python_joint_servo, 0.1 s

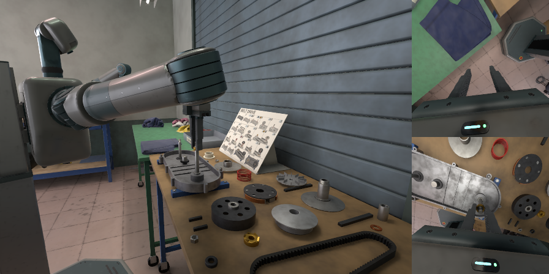R joints 126 75 -112 132 -75 93 -113, 420 -378 985, 0 -1 -100, -20 -98 0, 25. L joints 98 63 -68 116 107 -114 4, 486 380 1066, 0 0 -100, -80 -60 0, 56. Torso joints 624. Base. Camera -85 -962 1188, 67 71 -21, 73 -69 -1
right.servo_j([2.196, 1.302, -1.949, 2.295, -1.311, 1.627, -1.974])
right.gripper.move(0.025)
left.servo_j([1.711, 1.105, -1.181, 2.029, 1.862, -1.998, 0.067])
left.gripper.move(0.056)
torso.move(0.624)
base.move(0.000, 0.000, 0.000)

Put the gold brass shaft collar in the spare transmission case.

right.servo_j([2.113, 1.316, -2.004, 2.324, -1.418, 1.540, -1.967])
right.gripper.move(0.001)
left.servo_j([1.710, 1.104, -1.181, 2.028, 1.861, -1.998, 0.067])
base.move(0.000, 0.000, 0.001)
